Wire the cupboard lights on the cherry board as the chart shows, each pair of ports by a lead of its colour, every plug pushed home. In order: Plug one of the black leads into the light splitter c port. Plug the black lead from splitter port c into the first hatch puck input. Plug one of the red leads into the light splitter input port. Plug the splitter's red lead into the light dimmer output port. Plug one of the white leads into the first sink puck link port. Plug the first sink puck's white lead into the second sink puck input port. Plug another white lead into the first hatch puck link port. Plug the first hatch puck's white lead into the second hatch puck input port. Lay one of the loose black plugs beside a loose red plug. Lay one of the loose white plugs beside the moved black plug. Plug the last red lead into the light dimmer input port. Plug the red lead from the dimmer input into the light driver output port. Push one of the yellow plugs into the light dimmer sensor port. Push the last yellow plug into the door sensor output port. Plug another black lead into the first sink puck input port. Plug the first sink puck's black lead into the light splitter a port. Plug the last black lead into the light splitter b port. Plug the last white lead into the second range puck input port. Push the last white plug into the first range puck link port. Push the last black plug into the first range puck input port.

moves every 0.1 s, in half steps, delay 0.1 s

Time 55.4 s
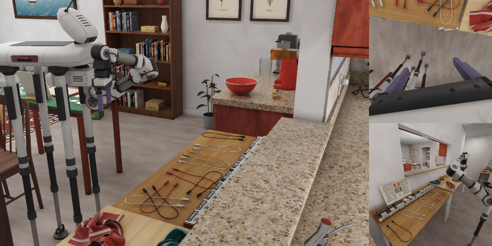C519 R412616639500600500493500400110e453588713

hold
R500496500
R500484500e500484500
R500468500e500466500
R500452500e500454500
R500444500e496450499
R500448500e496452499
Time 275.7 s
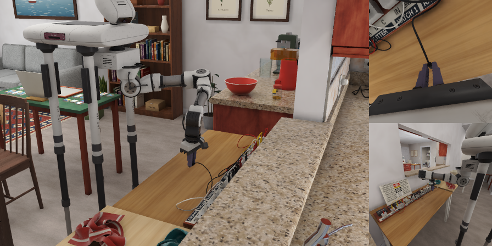C519 R507684633499599512438508422011e520602712

R578486423464490454500e498484486
R578496423464490454500e499498478
R578506423466490455500e502510476
R577518429466490455500e502526472
R570532438466488455500e502544470
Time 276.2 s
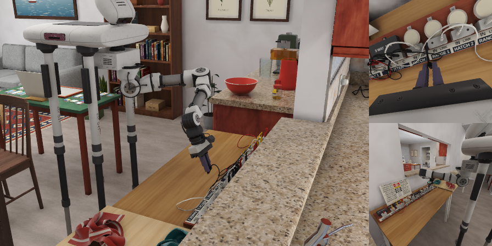C519 R527682613537592484448506415011e520599708

R560542450468490457500e502554474
R540540465475492466500e501550480
R523532483483496477500
R511520496492498487500
R506510499
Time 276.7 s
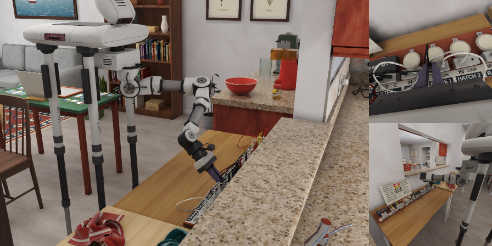C519 R538690603562572469455500411011e520610702

R502506500
R500504500
hold
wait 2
R500506502498500500500
R498512502
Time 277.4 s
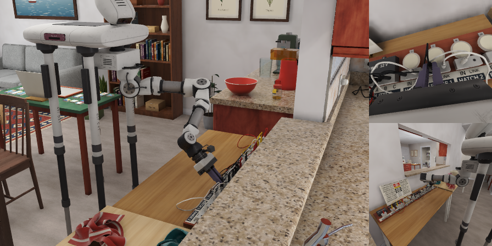C519 R538691603563571469455500411011e520612702

R498514502
R498512500500498498500
R500512500
R500514500500500500500
R500514500
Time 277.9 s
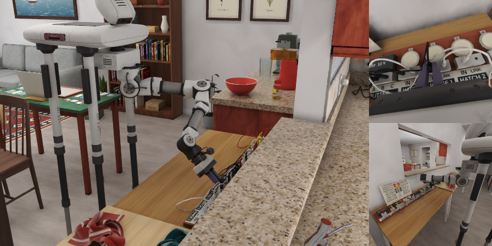C519 R538694603564570469456500410011e519614701

R500518500e499504494
R500522500
R500524502
R500526502
hold
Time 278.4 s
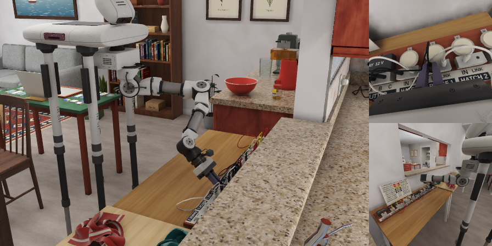C519 R538695603565569468456500410011e519615701

R500518502
hold
hold
R500508502
R500498502
hold
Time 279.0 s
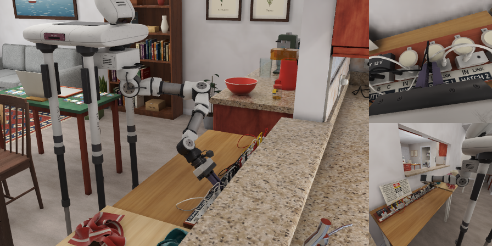C519 R538697603565569468455500410011e519616701

R498496502
hold
hold
R500500500
hold
hold
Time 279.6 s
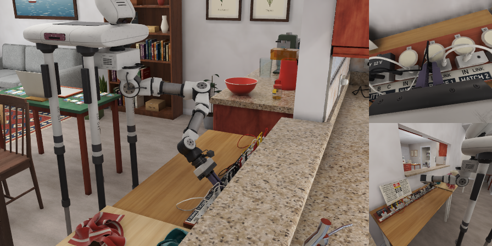C519 R538697603564570468456500410011e519616701

hold
R500500500500500500513
hold
hold
hold
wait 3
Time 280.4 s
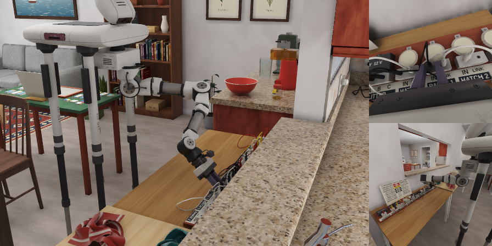C519 R538696603564570468456500410023e519616701

hold
R493486505
R487472508
R478452513e502470512
R472442514e502462512
R465434515
R465436517e500458514
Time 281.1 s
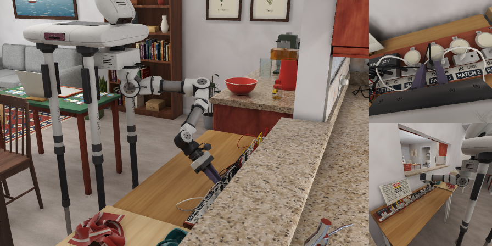C519 R534688605564570468455500410024e520610704

R465434515e500456516
R465436515e498458514
R465436517e498460516
R465438517e496460512
R470446514
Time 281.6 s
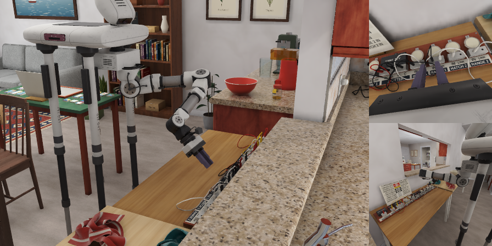C519 R526673609564570468455500411024e520600708

R476460511
R487478506
hold
R500500500
hold
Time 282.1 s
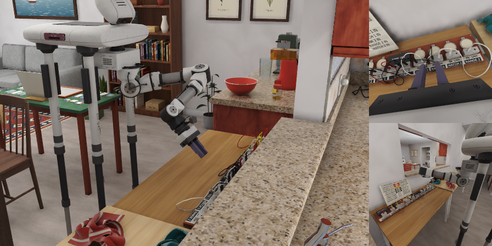C519 R520663612564570468456500410024e519595709

hold
hold
hold
hold
hold
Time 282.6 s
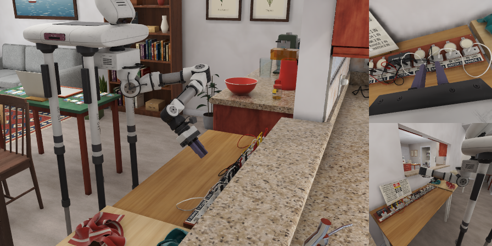C519 R520663612564570468456500410024e519595709

hold
hold
hold
hold
hold
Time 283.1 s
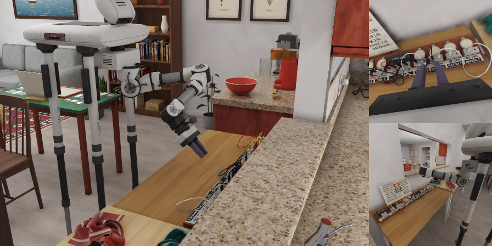C519 R520663612564570468456500410024e519595709

done
